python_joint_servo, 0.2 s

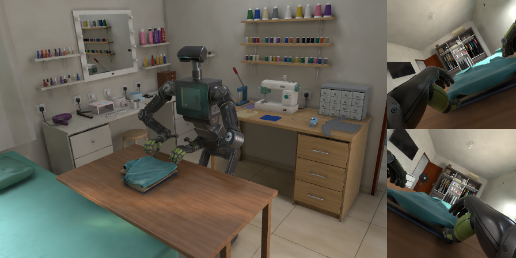R joints 19 48 -81 123 -64 -64 109, 388 -100 851, 70 26 -67, 68 3 73, 42, tips 15 18 124, 21 75 126, 4 75 125, -12 75 122, -28 78 109. L joints 45 38 -112 122 -54 -92 115, 389 84 850, 73 -17 -66, -68 -4 -73, 42, tips 15 -19 124, 21 -75 125, 4 -76 125, -13 -75 121, -28 -77 109. Torso joints 433. Base. Camera 1583 1249 1644, -72 -60 -34, -63 78 -5
right.servo_j([0.324, 0.845, -1.411, 2.153, -1.115, -1.120, 1.900])
right.gripper.move(0.042)
right.move_thumb(0.015, 0.018, 0.124)
right.move_index(0.021, 0.075, 0.126)
right.move_middle(0.004, 0.075, 0.125)
right.move_ring(-0.012, 0.075, 0.122)
right.move_little(-0.028, 0.078, 0.109)
left.servo_j([0.780, 0.669, -1.962, 2.122, -0.941, -1.614, 2.013])
left.gripper.move(0.042)
left.move_thumb(0.015, -0.019, 0.124)
left.move_index(0.021, -0.075, 0.125)
left.move_middle(0.004, -0.076, 0.125)
left.move_ring(-0.013, -0.075, 0.121)
left.move_little(-0.028, -0.077, 0.109)
torso.move(0.433)
base.move(0.000, 0.000, 0.000)

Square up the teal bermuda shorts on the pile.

right.servo_j([0.316, 0.850, -1.422, 2.166, -1.127, -1.134, 1.898])
right.move_thumb(0.015, 0.019, 0.124)
right.move_middle(0.004, 0.076, 0.125)
left.servo_j([0.770, 0.669, -1.969, 2.134, -0.955, -1.629, 2.005])
left.move_middle(0.004, -0.075, 0.125)
